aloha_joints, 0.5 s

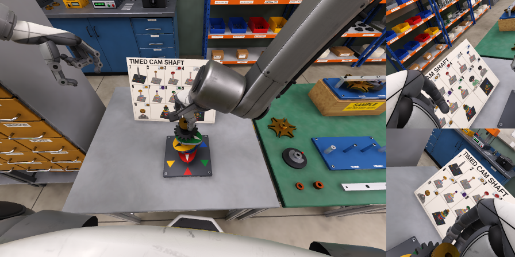R joints 136 31 -132 140 28 -38 140, 436 61 237, -2 1 -100, 85 53 -1, 33, tips 14 25 134, 25 74 135, 6 73 135, -11 47 60. L joints 22 121 -9 133 127 -41 12, 460 334 368, -11 -20 -97, -89 46 1, 34, tips 14 -16 125, 16 -86 126, 7 -47 80, -11 -44 71. Torso joints 726. Base. Head 6 53. Camera 128 8 616, 60 6 -80, 10 -100 0
[0.378, 2.109, -0.159, 2.320, 2.219, -0.723, 0.216, 0.33, 0.014, -0.016, 0.125, 0.016, -0.086, 0.126, 0.007, -0.047, 0.080, -0.011, -0.044, 0.071, 2.368, 0.540, -2.297, 2.440, 0.484, -0.659, 2.440, 0.32, 0.014, 0.025, 0.134, 0.025, 0.074, 0.135, 0.006, 0.073, 0.135, -0.011, 0.047, 0.060, 0.726, 0.000, 0.000, 0.000, 0.097, 0.926]

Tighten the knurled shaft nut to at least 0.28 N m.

[0.368, 2.101, -0.144, 2.317, 2.210, -0.730, 0.226, 0.32, 0.013, -0.017, 0.125, 0.016, -0.086, 0.127, 0.007, -0.047, 0.080, -0.011, -0.044, 0.071, 2.514, 0.262, -2.029, 2.330, 1.560, -0.999, 2.838, 0.17, 0.015, 0.056, 0.124, 0.024, 0.060, 0.131, 0.006, 0.060, 0.130, -0.011, 0.046, 0.060, 0.725, 0.000, 0.000, 0.000, 0.096, 0.926]
